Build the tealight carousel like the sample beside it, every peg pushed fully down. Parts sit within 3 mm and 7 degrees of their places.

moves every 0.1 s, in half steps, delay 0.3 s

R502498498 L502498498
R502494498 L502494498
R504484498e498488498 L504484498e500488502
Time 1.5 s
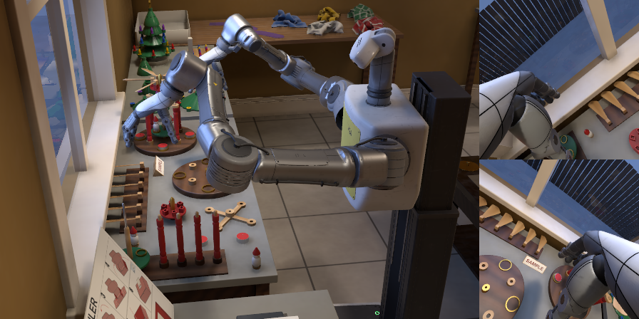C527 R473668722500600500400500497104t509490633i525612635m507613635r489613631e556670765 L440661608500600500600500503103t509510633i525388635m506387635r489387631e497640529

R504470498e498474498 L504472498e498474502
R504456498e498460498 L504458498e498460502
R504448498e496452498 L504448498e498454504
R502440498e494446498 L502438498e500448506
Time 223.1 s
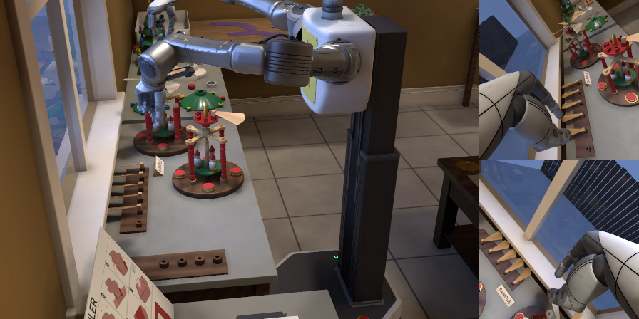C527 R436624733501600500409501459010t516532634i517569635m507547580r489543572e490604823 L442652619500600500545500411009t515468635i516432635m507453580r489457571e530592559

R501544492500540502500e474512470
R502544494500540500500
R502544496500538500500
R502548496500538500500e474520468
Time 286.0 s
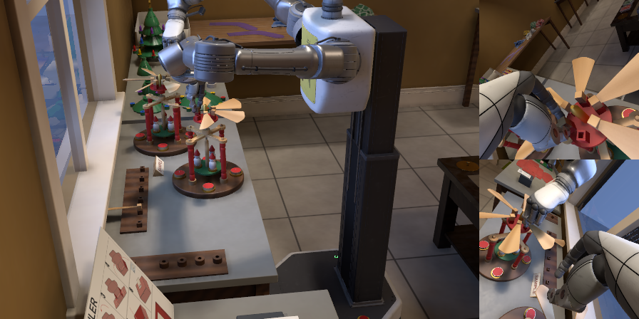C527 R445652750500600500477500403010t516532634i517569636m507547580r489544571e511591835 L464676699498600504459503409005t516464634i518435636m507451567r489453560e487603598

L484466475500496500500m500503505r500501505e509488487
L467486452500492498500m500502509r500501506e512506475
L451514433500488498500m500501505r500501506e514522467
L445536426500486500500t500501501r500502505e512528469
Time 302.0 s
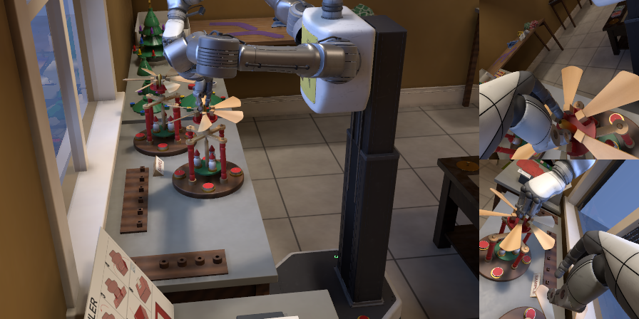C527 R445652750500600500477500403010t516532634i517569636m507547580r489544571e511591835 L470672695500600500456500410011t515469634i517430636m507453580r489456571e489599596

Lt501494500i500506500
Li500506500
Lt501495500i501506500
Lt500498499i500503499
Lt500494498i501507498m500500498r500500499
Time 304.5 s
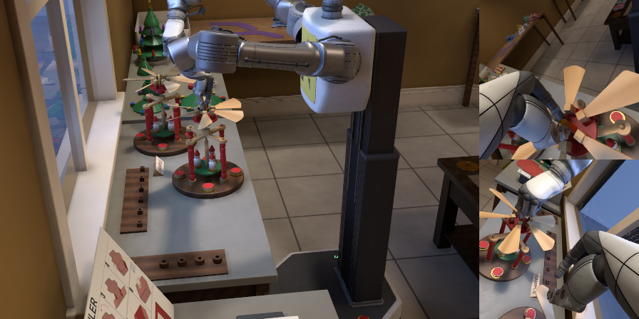C527 R445652750500600500477500403010t516532634i517569636m507547580r489544571e511591835 L470673696497600497458496409002t516463634i517437636m507451567r488453560e489597597

hold
hold
Lt501494498i501506498
Lt500501500i500501500
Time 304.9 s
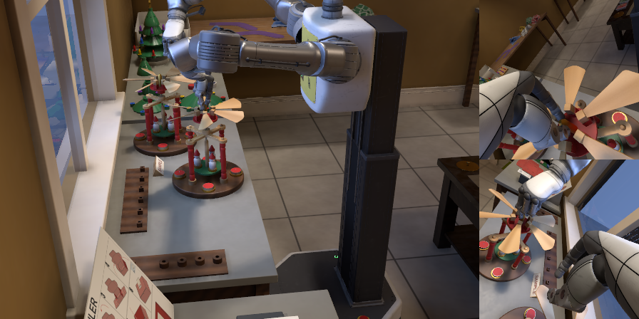C527 R445652750500600500477500403010t516532634i517569636m507547580r489544571e511591835 L471673696497600500459498409002t516463634i517437636m507451567r488453560e489596596

Li500499500
hold
Lt500501500i500499500
Li500499500
Lt499503500i499496500
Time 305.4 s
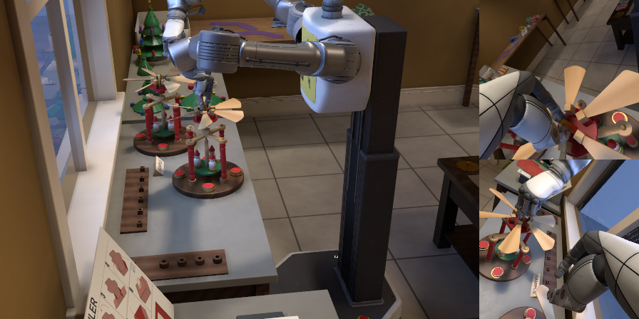C527 R445652750500600500477500403010t516532634i517569636m507547580r489544571e511591835 L470673696497600500459498409005t516465634i517436636m507451567r488453560e489597596

hold
Lm500501503r500501503
Lm500501505r501503506
Lm500503506r501503507
Lm499501507r501502507
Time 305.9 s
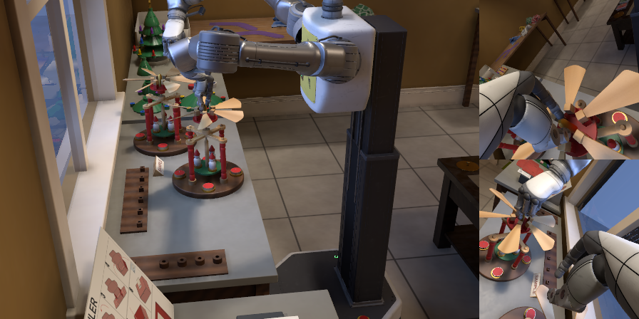C527 R445652750500600500477500403010t516532634i517569636m507547580r489544571e511591835 L470673696497600500459498409009t516467634i517432636m507451567r488453560e489597596

Lm499500505r500500505
Lm499499505
L502494498r500500502
L502486498
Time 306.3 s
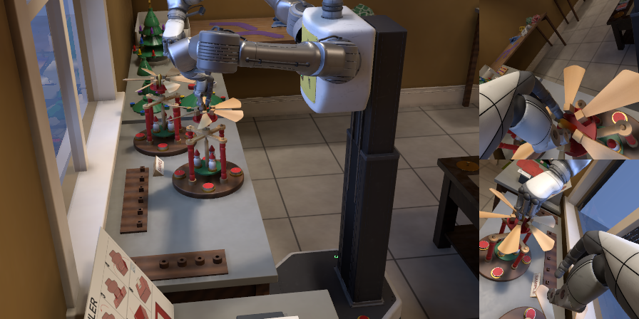C527 R445652750500600500477500403010t516532634i517569636m507547580r489544571e511591835 L470673696497600500459498409009t516468634i516431636m507454574r489457568e489597596

L504478498500504498500m500500502
L504472496502506494500
L502476496502506494500
L502486498
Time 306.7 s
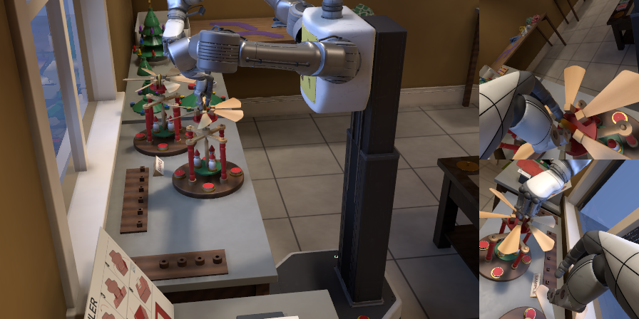C527 R445652750500600500477500403010t516532634i517569636m507547580r489544571e511591835 L470672696497600500459498409009t516468634i516431636m506453579r489457571e490596596

hold
hold
hold
L502508498
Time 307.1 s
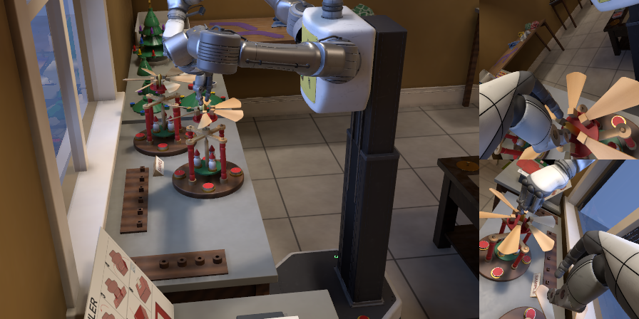C527 R445652750500600500477500403010t516532634i517569636m507547580r489544571e511591835 L470668695500600500456500410009t516468634i516431636m507453580r489457571e490597596

L502518500
L502524500500502500500
L502520502
L502512500
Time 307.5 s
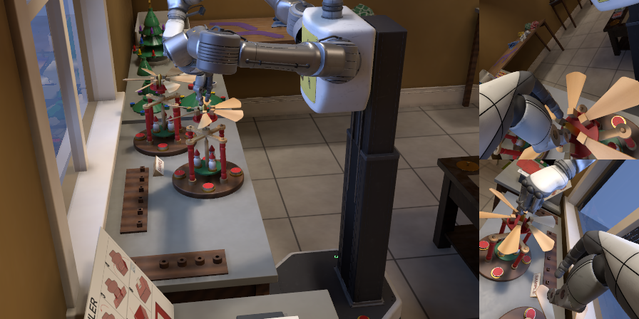C527 R445652750500600500477500403010t516532634i517569636m507547580r489544571e511591835 L471669696500600500456500410009t516468634i516431636m507453580r489457571e489597596

hold
hold
hold
Lt500497500i500505499
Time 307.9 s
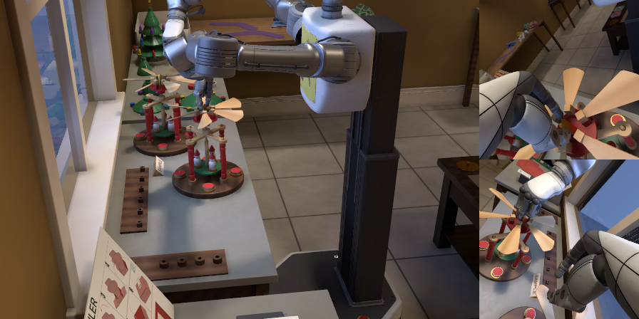C527 R445653750500600500477500403010t516532634i517569636m507547580r489544571e511591835 L470673696500600500455500411009t516468634i516431636m507453580r489457571e488600597

Lt501496500i501507499
Li501506500
Lt500496500i500504500
Lt500498499i500501499
Lt501494498i501505497m500500498r500500498
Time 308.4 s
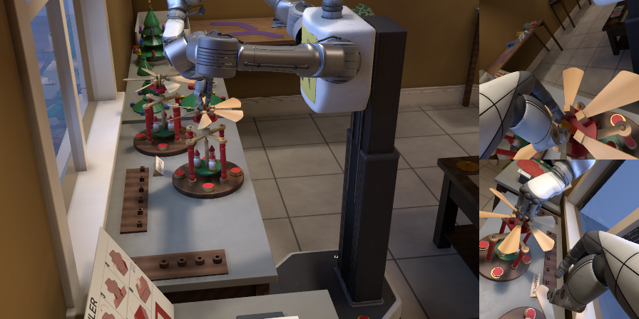C527 R445652750500600500477500403010t516532634i517569636m507547580r489544571e511591835 L470672696500600500455500411004t516465634i517436635m507453580r489457571e488600597

Lt501490497i502510497m500500496r500500497
Lt501490497r500500497
L504498496502500500500t501490497i501509497m500500497r500500497
L503500492506498502500t501489497i501510496m500500497r500500497
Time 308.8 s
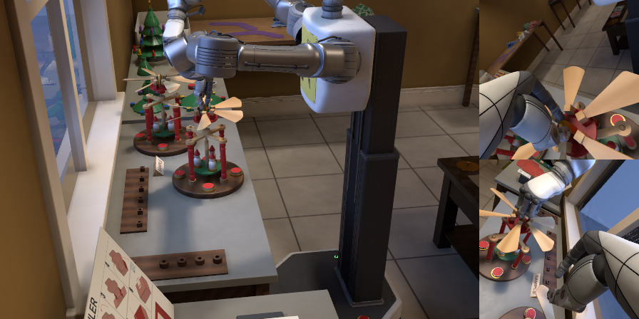C527 R445652750500600500477500403010t516532634i517569636m507547580r489544571e511591835 L470673696500600500455500411003t516464634i517437635m507453579r489457570e488600597

L503500492508498501500t501489497m500500497r500500497
Lt501489497m500500497r500500497
Lt501489497m500500497r500499497
hold
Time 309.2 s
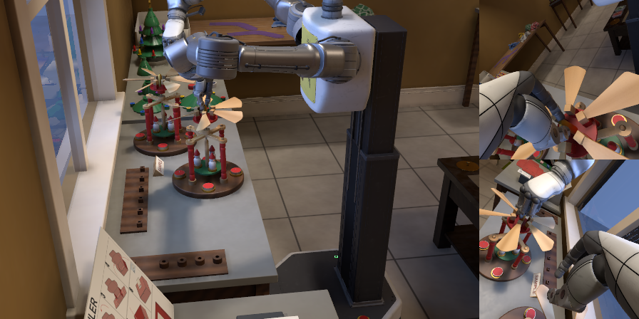C527 R445653750500600500477500403010t516532634i517569636m507547580r489544571e511591835 L470673695499600502456502410002t516464634i517438635m507453575r490457566e489600595

Lt501489497m500500497r500499498
hold
L502498498500500502500t501489497m500500497r500499498
L504496500498500504500
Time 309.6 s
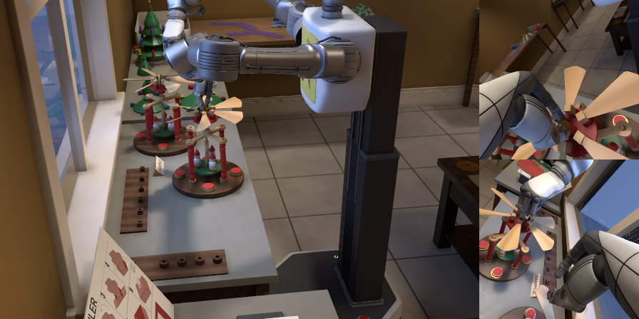C527 R445652750500600500477500403010t516532634i517569636m507547580r489544571e511591835 L470673695499600504456503410002t516464634i517438635m507453572r489456563e489601594

L506494504496500506500t501489497m500499498r499499499e499482510
L506496504496496504500e500484506
L504498500498492502500
L502500498
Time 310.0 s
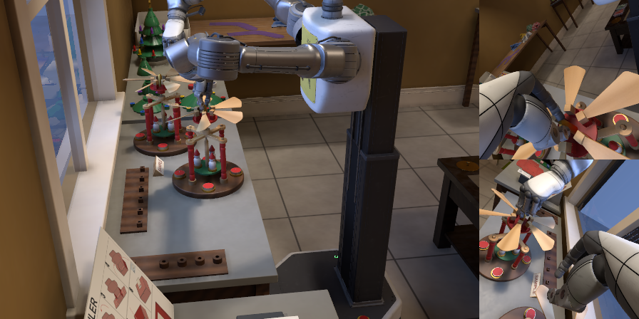C527 R445652750500600500477500403010t516532634i517569636m507547580r489544571e511591835 L470672695498600503456502410002t516464634i517437635m507453569r489455561e489600594

L502502496502496500500t501489497r500499500
Lt501489497
Lt501489497
L504500498t501489497
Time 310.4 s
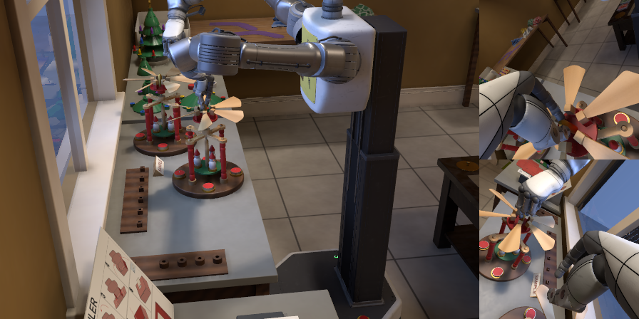C527 R445652750500600500477500403010t516532634i517569636m507547580r489544571e511591835 L471672696496600502459500409003t516464634i517437635m507452568r489454560e490598595

Lt501489497
Lt501489497i502510497
Lt501489497
Lt500495499i500505499
Lt500501500i499500500
hold
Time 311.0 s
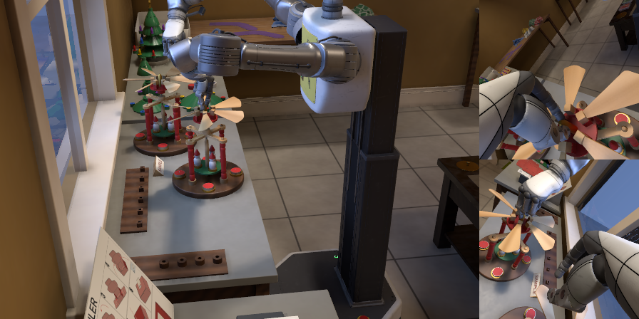C527 R445652750500600500477500403010t516532634i517569636m507547580r489544571e511591835 L471673696496600502460501408002t516463634i517437635m507452568r489453560e490598594

Lt500501500i500499500
hold
Lt500501500i500499500
Lt500502499i500498499
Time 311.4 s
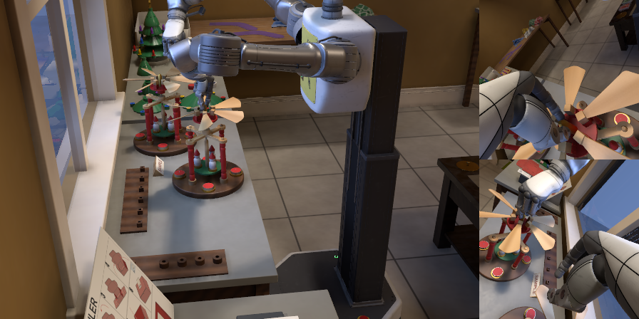C527 R445652750500600500477500403010t516532634i517569636m507547580r489544571e511591835 L471673696496600502460501408005t516465634i517436635m507452568r489453560e490598594

hold
Lt500501500i500498500m500500502r500501502
Lt500501501i500498501m500501505r500501505
Li499498501m500501504r500501506
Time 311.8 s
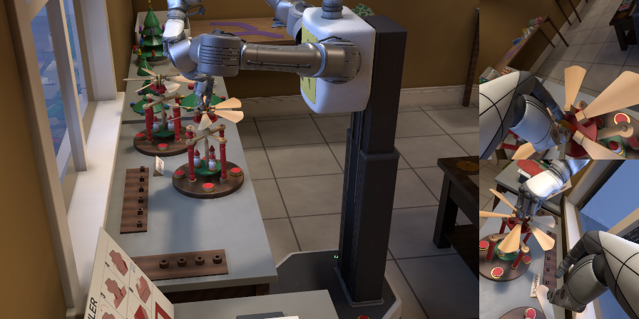C527 R445652750500600500477500403010t516532634i517569636m507547580r489544571e511591835 L471673696496600502460501408006t516466634i517435635m507452568r489453560e490598594

Lm500501507r500501506
Lm500500505r501501505
Lm500499505r501502504
L502494498500502500500m500500502
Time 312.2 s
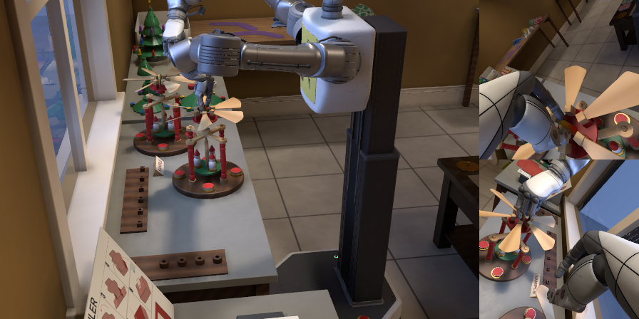C527 R445652750500600500477500403010t516532634i517569636m507547580r489544571e511591835 L471673696496600502460501408009t516468634i517432636m507453572r489455565e490598594

L502486498m500500502
L502478498498504498500m500500502r500500501
L502472498496506494500m500500502e495492512
L500476498496508494500e493496515
